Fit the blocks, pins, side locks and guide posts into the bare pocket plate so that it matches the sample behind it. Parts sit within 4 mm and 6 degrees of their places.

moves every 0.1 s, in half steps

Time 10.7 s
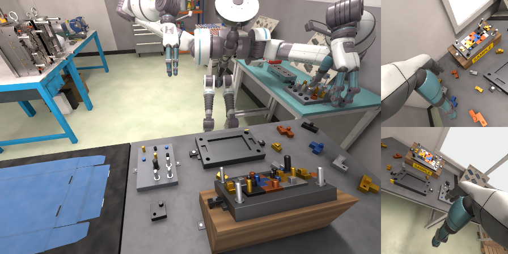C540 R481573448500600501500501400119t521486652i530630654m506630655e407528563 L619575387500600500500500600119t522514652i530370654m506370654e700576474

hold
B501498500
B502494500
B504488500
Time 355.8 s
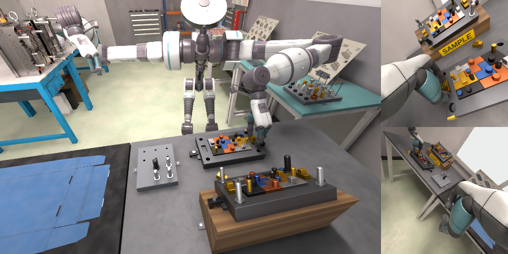C540 R388583450500600500556500417010t524537633i526580636m509554593e346593557 L568630386500600500474500596016t522468653i523414655m508449583e662563469

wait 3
Lt501491498i501509498m500501501
Lt499500500i500501500m500500501
Lt500501500i500499500m500499500
Lm500499499
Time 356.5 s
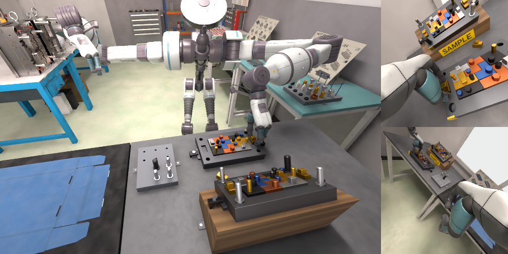C540 R388583450500600500556500417010t524537633i526580636m509554593e346593557 L568630386500600500474500596019t521470654i523413655m508449583e662563469

Lt501500500i500499500
Lt500501500i500499500
Lt500505500i499495500m500500501
Lt500507500i499493500m500499505
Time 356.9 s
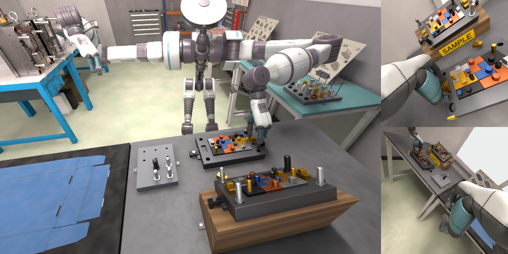C540 R388583450500600500556500417010t524537633i526580636m509554593e346593557 L568630386500600500474500596023t521473654i523410655m508449583e662563469

Lt500505500i498493500m501499507
Lm501498507
Li499497499m500498505
Li499499499m500498503
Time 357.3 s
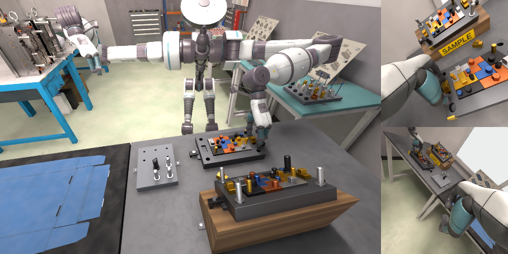C540 R388583450500600500556500417010t524537633i526580636m509554593e346593557 L568630386500600500474500596031t521477654i521404654m508447591e662563469

L500496500i500501500
L497486499500502500500i500503501m500499501
L493472492500504500500i500504501
L487462485497508499500i500503500
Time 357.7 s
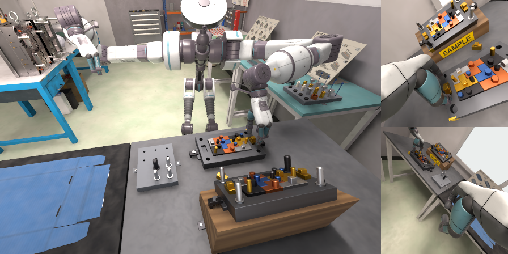C540 R388582450500600500556500417010t524537633i526580636m509554593e346593557 L567626385500600500476500597030t521477654i521407655m508446592e662562469

L475456475497514499500e486476490
L465452463498520501500e475474481
L457454453498526501500e471478476
L448464446497530499500
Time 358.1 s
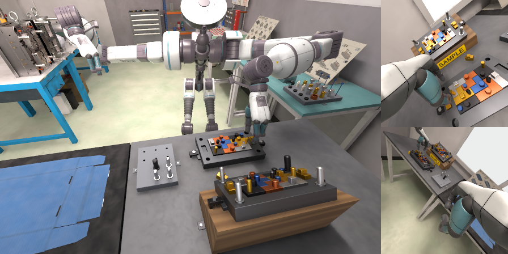C540 R388583450500600500556500417010t524537633i526580636m509554593e346593557 L559616377500600498492502600030t521477654i522408655m508446593e658557465

L444476439496534499500
L439490436494536502500
L438504434494536502500e465506463
L438518434494536502500
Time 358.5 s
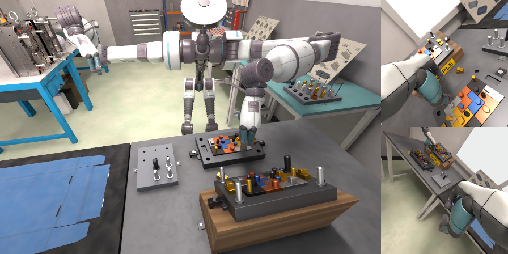C540 R388582450500600500556500417010t524537633i526580636m509554593e346593557 L546615364500600496517504598030t521477654i522408655m508446593e649557457

L440530436494536502500
L441542437497536503500
L446544440497534503500
L451542447495530504500e463530466
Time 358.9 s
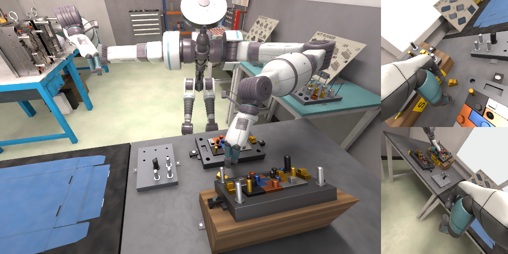C540 R388583450500600500556500417010t524537633i526580636m509554593e346593557 L534622351498600494541506591030t521477654i522408655m508446593e640563448

L461536458495524504500
L471526470497516503500
L483518480498510501500
L492510490498506501500
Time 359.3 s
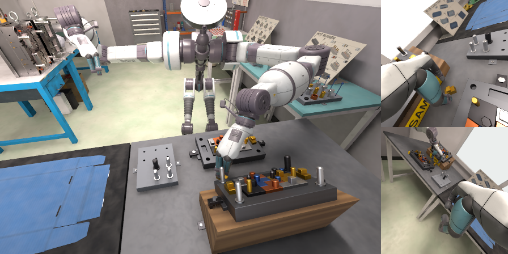C540 R388583450500600500556500417010t524537633i526580636m509554593e346593557 L528627345497600493551508586030t521477654i522408655m508446593e634567443

L497506497
hold
hold
hold
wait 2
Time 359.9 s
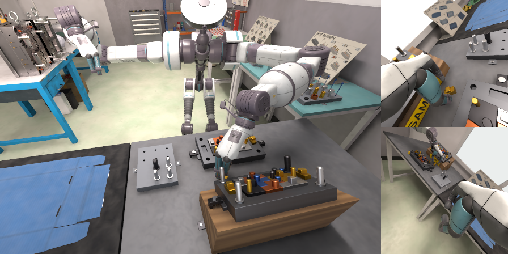C540 R388583450500600500556500417010t524537633i526580636m509554593e346593557 L528628345496600492552509585030t521477654i522408655m508446593e634568443

L500510500t500496500i500504500
L500520500t500493500i501508500
L500524500t500490500i501510500
L499520498t500495500i501506500
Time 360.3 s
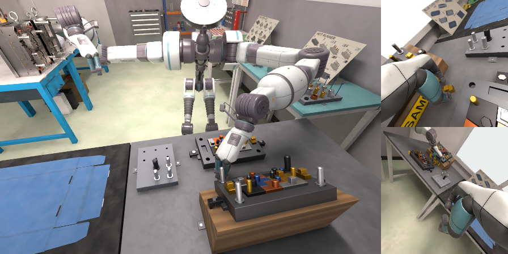C540 R388583450500600500556500417010t524537633i526580636m509554593e346593557 L528631345496600493552508585018t521469654i523416655m508446593e634570442

L500514500t500495500i501505500
L498510501t500499500i500502500
L500506500t501493498i501507498m500500498
L500504500t500498500i500501500m500500501
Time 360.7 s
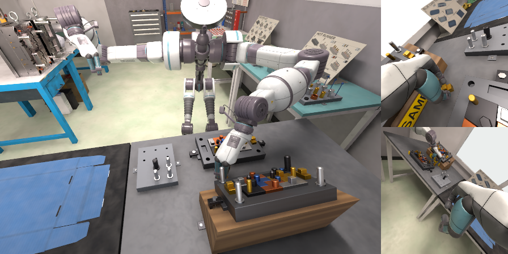C540 R388582450500600500556500417010t524537633i526580636m509554593e346593557 L528633345496600492552508585010t522464653i524421654m508446592e634571442

Lt500496499i500504499m501500500
Lt500491498i501509498m500500497
Lt500499500i499500500m500500501
Lt499503501i499495501
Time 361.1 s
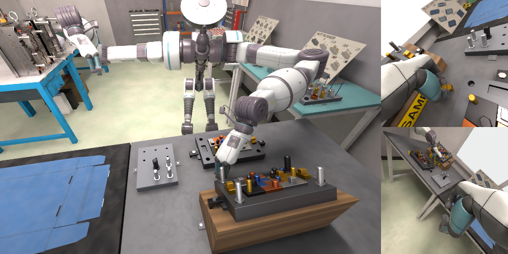C540 R388583450500600500556500417010t524537633i526580636m509554593e346593557 L528633345496600492552508585006t522461652i524423654m509446592e634571442

Lt500502501i500497501m500500502
Lt500493498i501507498m500500498
Lt501485496i502515496m500501496
Lt500498501i500497501m500500501
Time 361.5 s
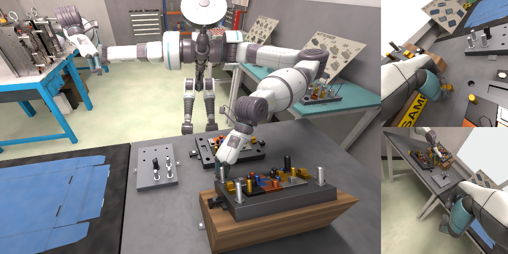C540 R388583450500600500556500417010t524537633i526580636m509554593e346593557 L528634345496600492552508585003t522459652i524425654m509446590e634571442

Lt500499500i500499500m500500501
Lt501493498i501507498m500499498
Lt501485495i502515495m500500496
Lm500500496
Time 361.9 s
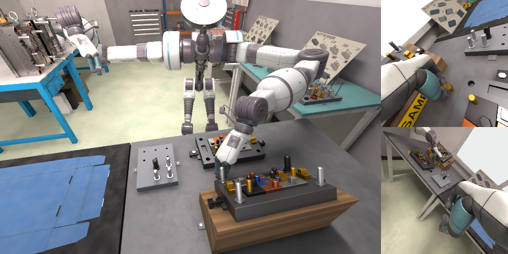C540 R388583450500600500556500417010t524537633i526580636m509554593e346593557 L528633345496600492552508585002t521458652i524425654m509446589e634571442

Lt501486496i502514496m500500496
Lt502486496m500500496
Lm500500496
L500496500m500500496
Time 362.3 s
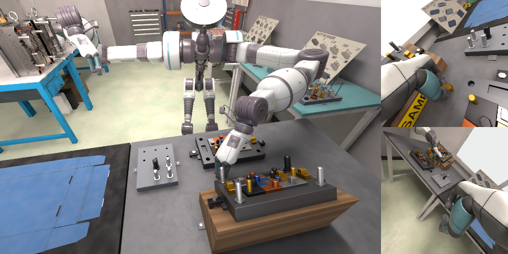C540 R388582450500600500556500417010t524537633i526580636m509554593e346593557 L528633345496600492552508585002t521457652i524425654m509446584e634571442

L500492500e501492502
L500482500m500500496e498486501
L500474500e501484504
L500472500e501484504
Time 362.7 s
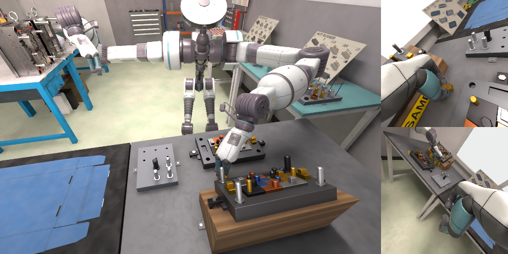C540 R388582450500600500556500417010t524537633i526580636m509554593e346593557 L528630345496600492552509585002t521458652i524425654m509445580e634569442

L500470500m500499499
L500480500
L500486500
hold
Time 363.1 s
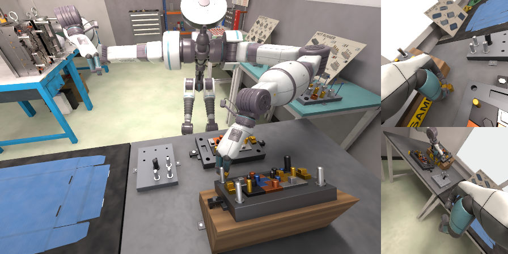C540 R388583450500600500556500417010t524537633i526580636m509554593e346593557 L528626345496600492552508585003t521458652i524425654m509445579e634567443

hold
L500498500
hold
Lm499502502
hold
Lm499502502
Lm500502502
Lm500502502
Lm500502502
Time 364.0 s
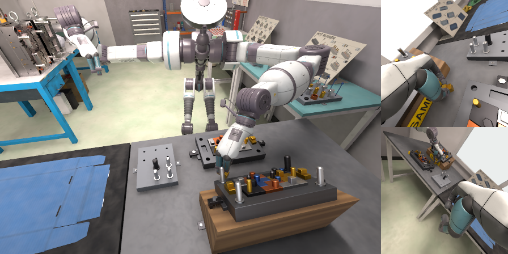C540 R388583450500600500556500417010t524537633i526580636m509554593e346593557 L528626344496600492552508585001t521458652i524425654m508448582e634567443

Lm500502502
hold
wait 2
L497482503500494500500
L496464508500486500500
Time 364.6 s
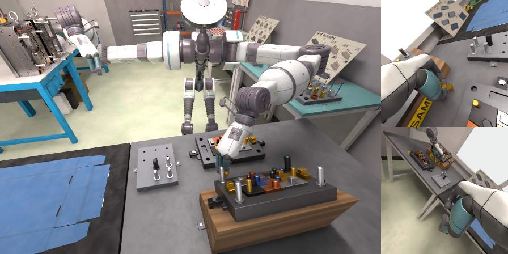C540 R388583450500600500556500417010t524537633i526580636m509554593e346593557 L528624345496600492549508587000t521457652i524425654m508450584e634566443

L495446510498478501500
L494440513500474500500
L492442515500470500500e484452501
L492450515499466498500
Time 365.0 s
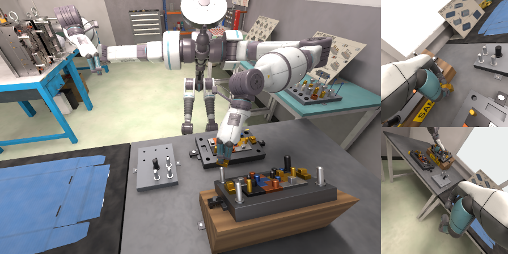C540 R388582450500600500556500417010t524537633i526580636m509554593e346593557 L526612347497600491531509595000t521457652i524425654m508450584e632559443

L491464516499462498500
L489478516499462498500
L491488516499462498500
L491496518502462499500e465472491
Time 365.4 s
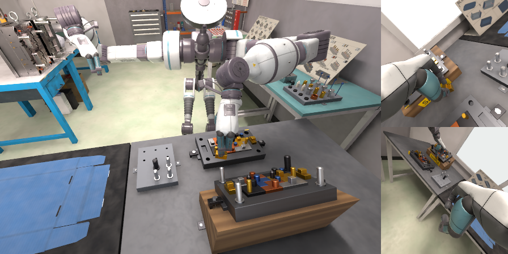C540 R388583450500600500556500417010t524537633i526580636m509554593e346593557 L525608351500600491504509599000t521457652i524425654m508450584e627552442

L491500518502462499500
L491498518499462498500
L489500518499462498500
L489500516501462497500
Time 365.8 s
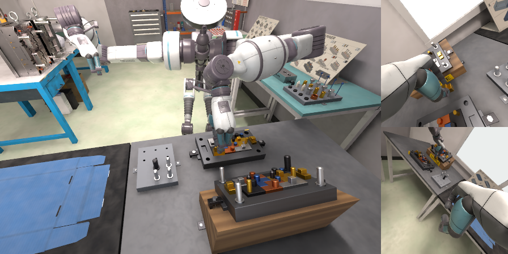C540 R388582450500600500556500417010t524537633i526580636m509554593e346593557 L523608355502600491476509597000t521457652i524425654m508450584e620548440

L489500516501462497500e451482485
L491500516501462497500e451480487
L491498518501462497500e451484487
L491500518501462497500e451492485
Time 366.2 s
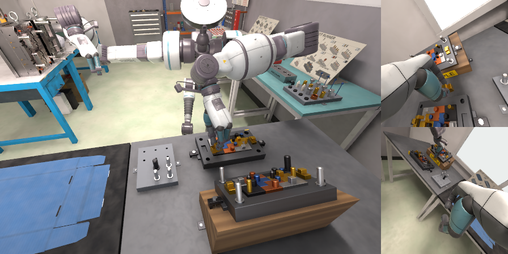C540 R388583450500600500556500417010t524537633i526580636m509554593e346593557 L521608358505600492451509586000t521457652i524425654m508450584e610545437

L491502518501462497500e451496485
L491502516502462499500e451494487
L491500516502462499500
L489500516501462497500
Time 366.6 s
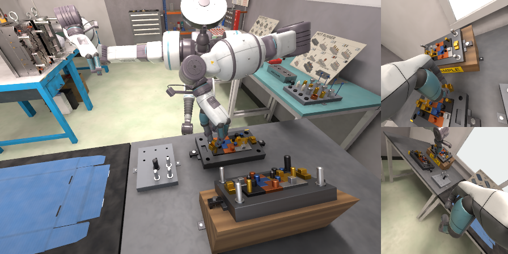C540 R388583450500600500556500417010t524537633i526580636m509554593e346593557 L519608362506600494429509570000t521457652i524425654m508450584e601544435

L489502516501462497500e449500487
L491502516501462497500e449488494
L491500518502462499500e447476499
L491498518502462499500e449480498
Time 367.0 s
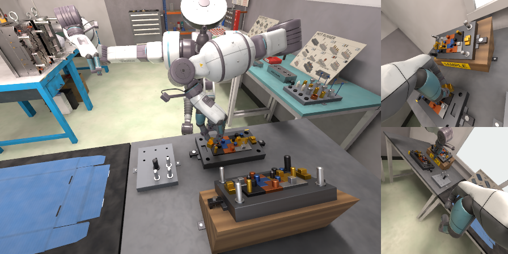C540 R388583450500600500556500417010t524537633i526580636m509554593e346593557 L518608365508600496412509547000t521457652i524425654m508450584e591542433

L491498516502462499500e449480500
L491498516502462499500e448480501
L491500516501462497500e454488501
L491500516501462497500e456488502
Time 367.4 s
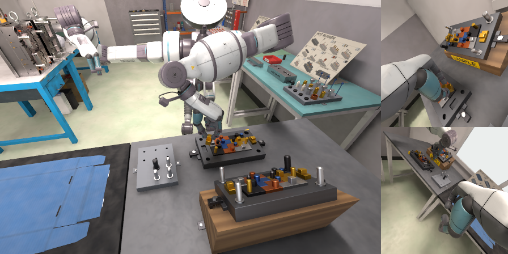C540 R388582450500600500556500417010t524537633i526580636m509554593e346593557 L516608369509600499403509521000t521457652i524425654m508450584e581538433

L492506515502462499500e456488502
L492510515500462500500e462496500
L491522516500462500500e467508496
L492536515502464499500e470516493
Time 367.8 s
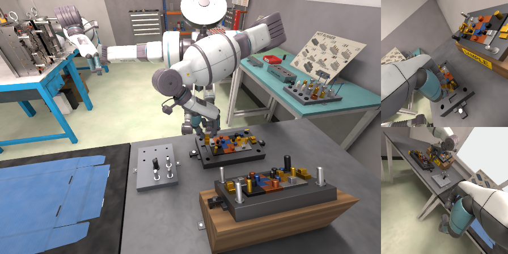C540 R388582450500600500556500417010t524537633i526580636m509554593e346593557 L514612372509600501401509493000t521457652i524425654m508450584e573538433

L494544513502468499500e476522491
L496548512502472499500e480526490
L495542510502478499500e480510498
L496532506500484500500e477498501
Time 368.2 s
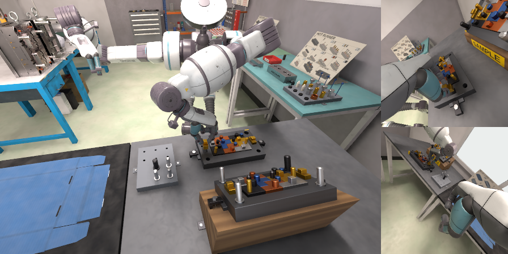C540 R388582450500600500556500417010t524537633i526580636m509554593e346593557 L513621374508600504404509475000t521457652i524425654m508450584e568542432

L497516503500492500500e484494503
L499508504500496500500e494500500
L501502502
L500500500
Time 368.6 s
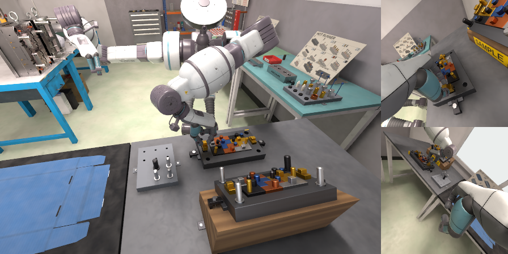C540 R388583450500600500556500417010t524537633i526580636m509554593e346593557 L513623375508600504405509472000t521457652i524425654m508450584e566541432

hold
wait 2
L500502500
L499506498
L499508498
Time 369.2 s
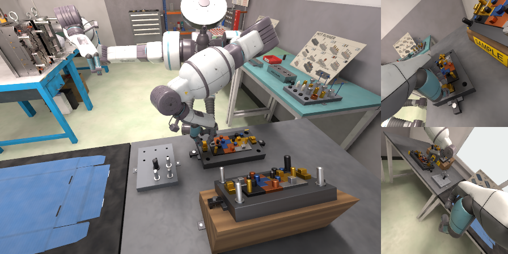C540 R388582450500600500556500417010t524537633i526580636m509554593e346593557 L513624375508600504404509472000t521457652i524425654m508450584e566542432

L500506500
L500506500
L500506500
L500506500
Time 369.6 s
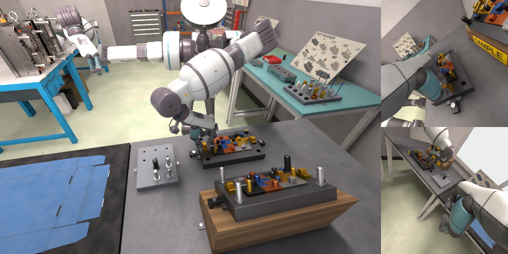C540 R388582450500600500556500417010t524537633i526580636m509554593e346593557 L513625375508600504404509472000t522457652i524425654m508450584e566543431

L501508502
L500506500
L500504500
L500502500
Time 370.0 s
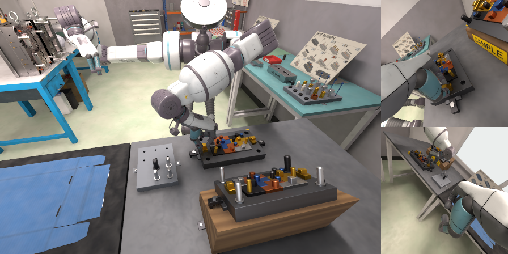C540 R388583450500600500556500417010t524537633i526580636m509554593e346593557 L513627375508600504404509472000t522457652i524425654m508450584e566544431

hold
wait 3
L500500500t501493498i501507498m500501501
Lt499500500i500501500m500500501
Lt500501500i500499500m500499500
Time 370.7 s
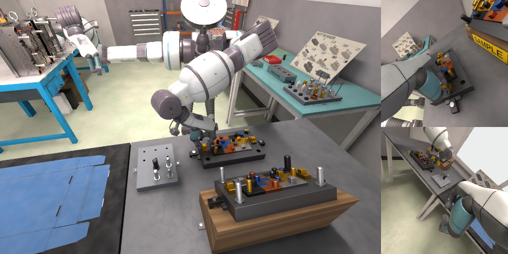C540 R388583450500600500556500417010t524537633i526580636m509554593e346593557 L513627375508600504404509472001t521459653i524424654m508451585e566544431

Lm500499499
Lt500501500i500499500
hold
Lt500502500i499498500
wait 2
Lt500503500i500499500m500500503
L500496500i500499500
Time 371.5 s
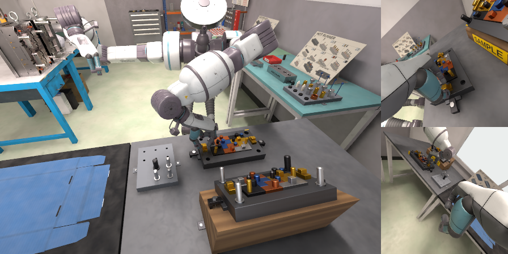C540 R388583450500600500556500417010t524537633i526580636m509554593e346593557 L513627375508600504404509472007t521463653i523420654m508450585e566544431

L500492500t500503500i500499500m500497506
L500486500i500499500
L500480500m500498503
L497474497501502502500m500499502
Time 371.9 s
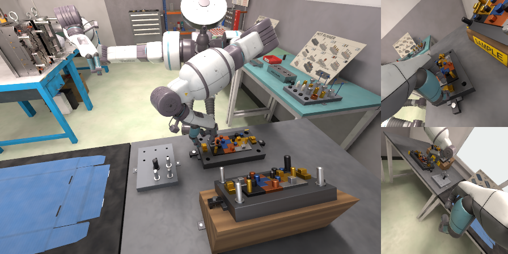C540 R388583450500600500556500417010t524537633i526580636m509554593e346593557 L513624375508600504404509472011t521465653i523419655m508447590e566543431

L488470489501510502500m500499502e487482506
L479468482500518500500m500499502
L471468476500524500500m500499502
L467476471498530501500
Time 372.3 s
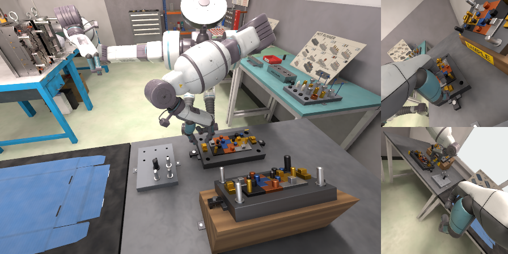C540 R388583450500600500556500417010t524537633i526580636m509554593e346593557 L508617371508600503401509486012t521465653i523419655m508446592e562539433

L461482465499534503500
L458488461499538503500e482516496
L457494460497540503500e493536485
L457502460497540503500e501546483
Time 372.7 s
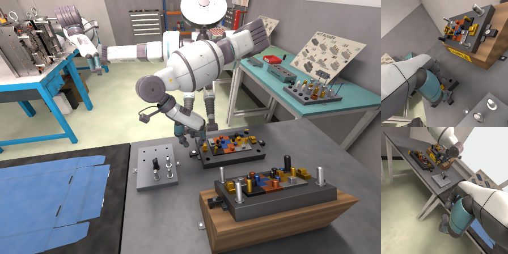C540 R388583450500600500556500417010t524537633i526580636m509554593e346593557 L500615364508600501401507509012t521465653i523419655m508446593e558543432

L457502460497540503500e496546482
L457502460497540503500e499548484
L455502460497540503500e502548487
L457502460497540503500e500546487
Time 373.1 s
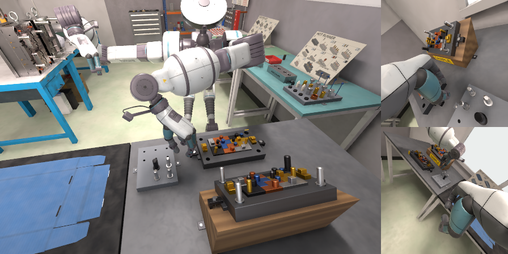C540 R388582450500600500556500417010t524537633i526580636m509554593e346593557 L490615354506600498409506540012t521465653i523419655m508446593e557552429

L457502460497538503500e497536492
L460506463499536503500e497538492
Re500498500 L464510468499532503500e497538492
L472512472497528503500e502532493
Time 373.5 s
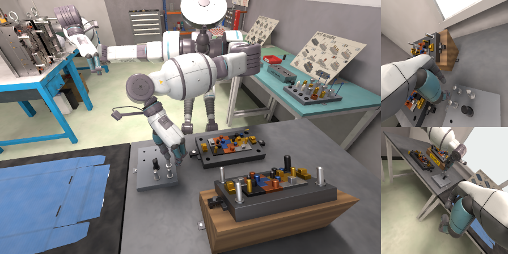C540 R388583450500600500556500417010t524537633i526580636m509554593e346593557 L482616347504600497421505562012t521465653i523419655m508446593e555560427

L478514480499520503500
L487508485499514503500
L494510494
L497506497
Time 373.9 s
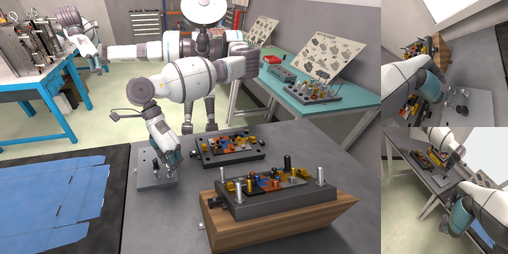C540 R388583450500600500556500417010t524537633i526580636m509554593e346592558 L479618344503600497427504568012t521465653i523419655m508446593e555563427

hold
hold
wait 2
L500500500500502500500
hold
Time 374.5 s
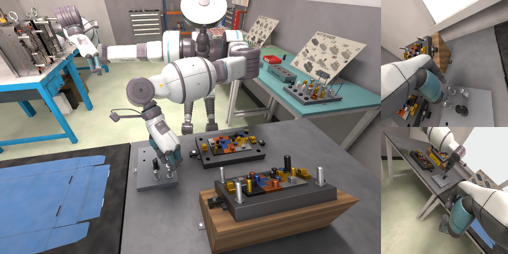C540 R388583450500600500556500417010t524537633i526580636m509554593e346592558 L479618344503600496427505569012t521465653i523419655m508446593e555563427

hold
L502516499
L502532499
L502534499t501494499i501506499m500500498
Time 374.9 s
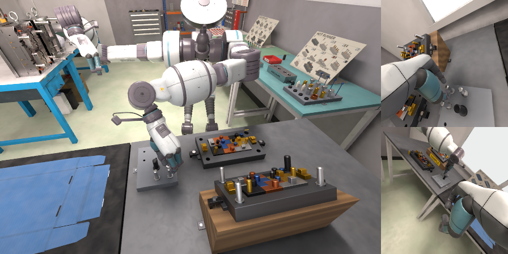C540 R388583450500600500556500417010t524537633i526580636m509554593e346592558 L479622344503600496427505569012t521464653i523419655m508446593e556565426

L499524498t501499500i500502500m500499500
L500514500t501496499i500504499m500500499
L498510501t500503501i499498501m500500501
L500504500t500500501i500501500
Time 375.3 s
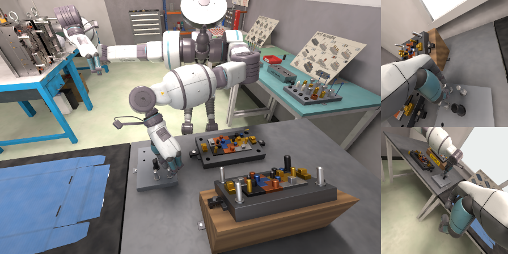C540 R388582450500600500556500417010t524537633i526580636m509554593e346592558 L479625344503600497427504569009t522462652i523421655m508446592e556568426

Lt500493499i501507498m500500498
Lt500500501i500501500m500500501
L500500500i500497501m500500501
Li499494502
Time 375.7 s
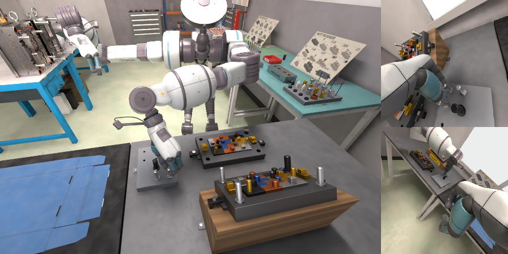C540 R388583450500600500556500417010t524537633i526580636m509554593e346592558 L479625344503600496427505569008t521462654i524422655m508446593e556568426

Lt500502500i500497501
Lt500497500i500501500
Lt500493500i500506500
Li500506500
Lt500494500i501506500
